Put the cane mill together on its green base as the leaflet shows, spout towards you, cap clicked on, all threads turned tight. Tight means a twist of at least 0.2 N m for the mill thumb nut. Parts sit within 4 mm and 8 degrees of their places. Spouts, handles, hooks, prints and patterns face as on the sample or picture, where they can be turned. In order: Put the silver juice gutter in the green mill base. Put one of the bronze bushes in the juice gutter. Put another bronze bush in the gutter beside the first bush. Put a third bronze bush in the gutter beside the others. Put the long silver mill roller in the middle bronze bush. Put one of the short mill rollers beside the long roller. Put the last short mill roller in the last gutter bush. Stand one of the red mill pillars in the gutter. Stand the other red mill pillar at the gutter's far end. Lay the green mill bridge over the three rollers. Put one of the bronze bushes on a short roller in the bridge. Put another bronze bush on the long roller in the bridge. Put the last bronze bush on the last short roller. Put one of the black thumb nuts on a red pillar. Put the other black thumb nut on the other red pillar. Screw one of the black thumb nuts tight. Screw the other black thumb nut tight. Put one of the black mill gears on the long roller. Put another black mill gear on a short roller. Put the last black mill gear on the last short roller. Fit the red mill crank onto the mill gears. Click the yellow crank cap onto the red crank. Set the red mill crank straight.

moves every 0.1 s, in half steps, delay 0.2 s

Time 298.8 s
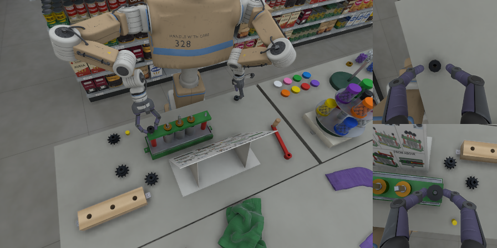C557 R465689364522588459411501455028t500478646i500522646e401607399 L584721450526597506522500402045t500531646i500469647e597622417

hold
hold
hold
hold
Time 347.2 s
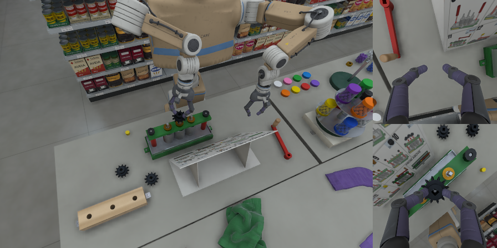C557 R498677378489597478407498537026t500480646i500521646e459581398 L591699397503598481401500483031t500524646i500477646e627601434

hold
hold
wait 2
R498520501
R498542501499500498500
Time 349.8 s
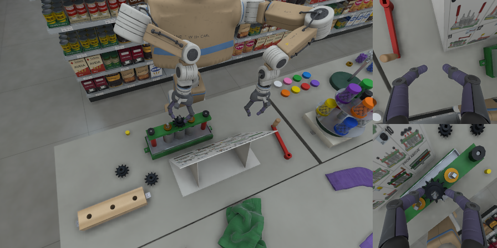C557 R496681376490597476405499532044t500470646i500530647e456582396 L591699397503598481401499483031t500524646i500477646e627601434

R418508429492478502500
R418518433491480500500e413534482
R415528437493480499500e401560477
R415534440494480501500e399572482
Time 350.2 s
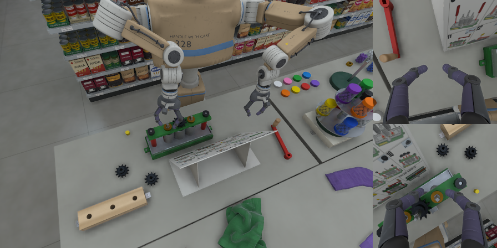C557 R480680361494595469401499517045t500469646i500530647e439584394 L591699397503598481401500483031t500524646i500477646e627601435

R414538442494480501500e407574492
R414542447494480501500e412568502
R416546450493480499500e423558510
R418548454493480499500e428562514
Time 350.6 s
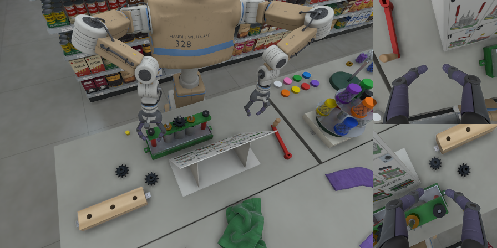C557 R461689347499594465400499502045t500469646i500530647e419598392 L590699397503598481401500483031t500524646i500477646e627601435

R415552457493480499500
R415558462495480498500e440558524
R417562465493480499500e451560522
R421564472493478499500
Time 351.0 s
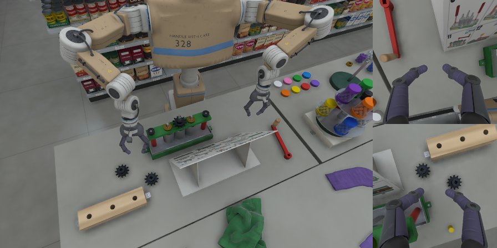C557 R444701337504592462401500488045t500469646i500530647e405609396 L590699397503598481401500483031t500524646i500477646e627601434

R425564479492478498500
R438562486492478498500
R455554493492480498500
R478534498
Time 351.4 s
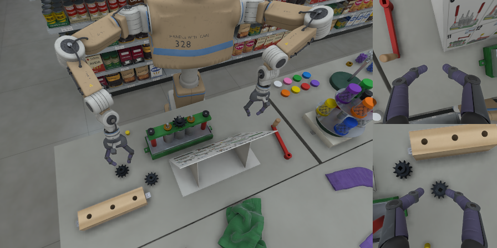C557 R428715332511590459404500474045t500469646i500530647e397619401 L590699397503598481401500483031t500524646i500477646e627601435

R494510501496496497500
R504496503497498499500
hold
hold
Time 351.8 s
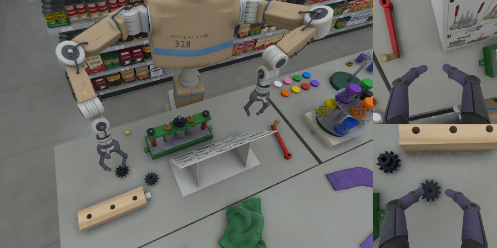C557 R425719331514589457405500468045t500469646i500530647e396622402 L590699397503598481401500483031t500524646i500477646e627601435

hold
hold
R504496503
R508496502
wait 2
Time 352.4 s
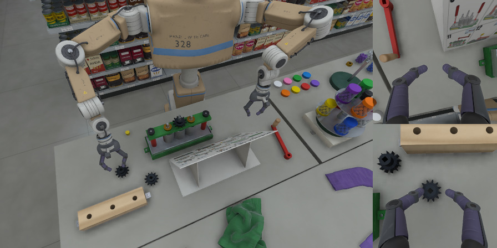C557 R426719331514589457405500468045t500469646i500530647e396622402 L590699397503598481401500483031t500524646i500477646e627601434

R502496504
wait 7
R499496503
hold
hold
hold
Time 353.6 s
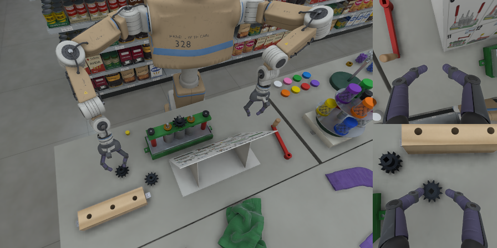C557 R426719331514589457405500468045t500469646i500530647e396622402 L590699397503598481401500483031t500524646i500477646e627601435

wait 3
R505498504500508500500
R506500503500516500500
R509502504500522500500
R509502504500522500500
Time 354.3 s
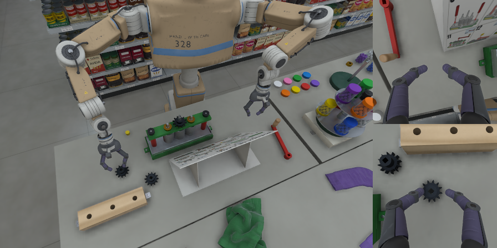C557 R427720331511589456403500475045t500469646i500530647e397622401 L590699397503598481401500483031t500524646i500477646e627601435

R509502504500522500500
R507502505500522500500
R508502502500522500500
R506504503500520500500
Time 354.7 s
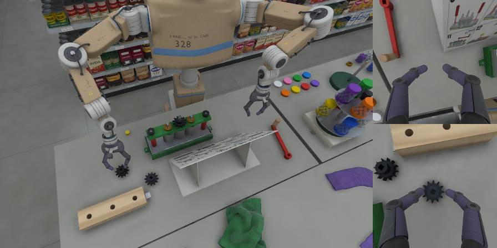C557 R428721332505589455400500490045t500469646i500530647e399623400 L590699397503598481401500483031t500524646i500477646e627601434

R508514502498518501500
R506524503498514501500
R505530504500508500500
R502528504500504500500
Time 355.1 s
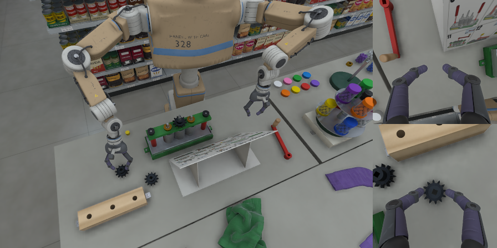C557 R429724332500589454400500501045t500469646i500530647e402626398 L590699397503598481401500483031t500524646i500477646e627601435

R499516503
R501504502
hold
hold
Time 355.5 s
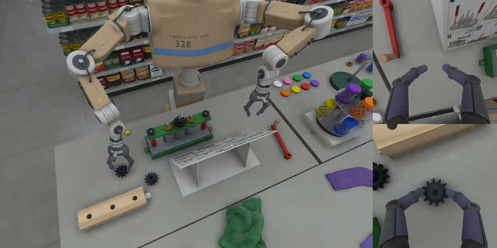C557 R429728332499589455400500503045t500469646i500530647e404629397 L590699397503598481401500483031t500524646i500477646e627601435

Rt500506500i500494500
Rt500512500i500488500
Rt500512500i500488500
Rt500501499i500497499
Rt500505497i500488495
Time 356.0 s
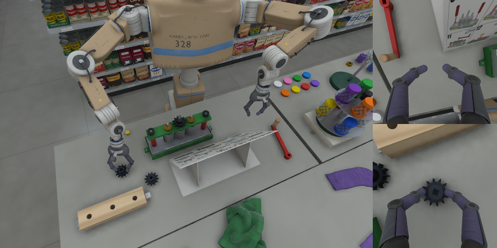C557 R429728332499589455400500503031t500477647i500524648e404629397 L590699397503598481401500483031t500524646i500477646e627601435

Rt500514494i500477490
Rt500519492i500471487
hold
hold
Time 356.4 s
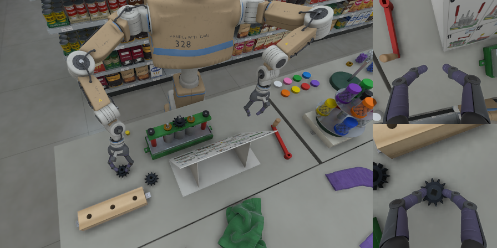C557 R429729332499589455400500503030t500477645i500523646e404629397 L590699397503598481401500483031t500524646i500477646e627601435

R506464503500494500500t500518493
R516432505500486500500
R537406505497476499500
R556402511496470500500
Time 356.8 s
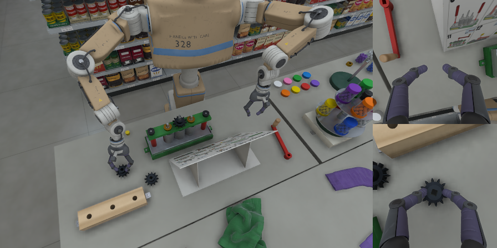C557 R430723332501589455400500498030t500477645i500523647e402625398 L590699396503598481401500483031t500524646i500477646e627601435

R574402514496468500500
R582412517496468500500
R588416520496466500500e516456491
R589422525497466499500e521458488
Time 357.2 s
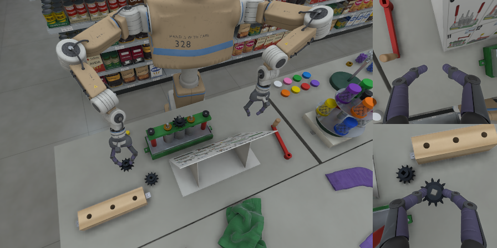C557 R442707334509588453402500480030t500477645i500523647e400616399 L590699397503598481401500483031t500524646i500477646e627601435

R591426533496466497500e519460492
R588430541496466497500
R582434551497466499500
R580436559500464500500
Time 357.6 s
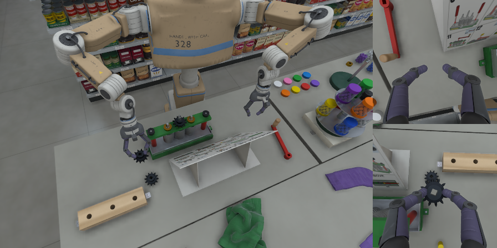C557 R460692339521587455410500457030t500477645i500523647e403608398 L590699397503598481401500483031t500524646i500477646e627601434

R573442572501462502500
R566446583501462502500
R551456593504462503500
R540470599506462503500
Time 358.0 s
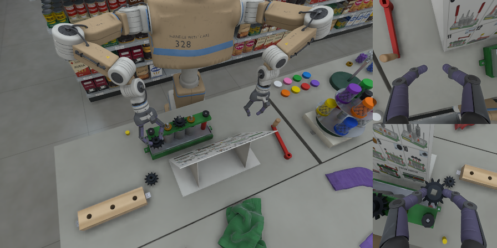C557 R476680352531586461423499436030t500477645i500523647e405601398 L590699397503598481401500483031t500524646i500477646e627601435

R525494584506466506500
R514516563505472504500
R507518533504482503500e503504496
R500506513
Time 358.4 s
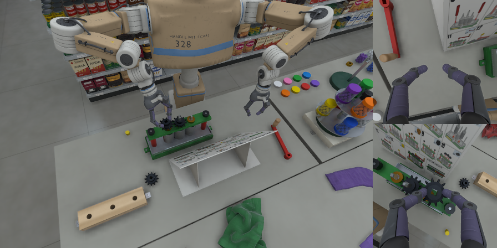C557 R483676370537589471442498419030t500477645i500523647e406599398 L590699397503598481401500483031t500524646i500477646e627601435

hold
hold
hold
R501496502
